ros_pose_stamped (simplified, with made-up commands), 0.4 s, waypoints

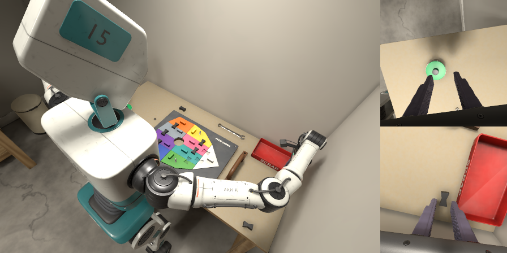R 538 -524 65, 0 1 -100, 99 15 0, 32. L 380 390 137, 0 -1 -100, 100 6 0, 46. Base. Camera -92 -421 882, 52 38 -76, 63 -78 5
right_pose: {position: {x: 0.5380, y: -0.5245, z: 0.0652}, orientation: {x: -0.650, y: -0.760, z: -0.003, w: 0.003}}
right_gripper: {position: 0.0320}
left_pose: {position: {x: 0.3797, y: 0.3897, z: 0.1370}, orientation: {x: 0.685, y: 0.728, z: -0.001, w: 0.003}}
left_gripper: {position: 0.0460}
base: {forward: 0.0000, left: 0.0000, turn_left: 0.000}

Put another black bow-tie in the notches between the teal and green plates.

right_pose: {position: {x: 0.5389, y: -0.5233, z: 0.0194}, orientation: {x: -0.654, y: -0.757, z: -0.002, w: -0.001}}
left_pose: {position: {x: 0.3794, y: 0.3901, z: 0.1369}, orientation: {x: 0.685, y: 0.728, z: -0.001, w: 0.002}}
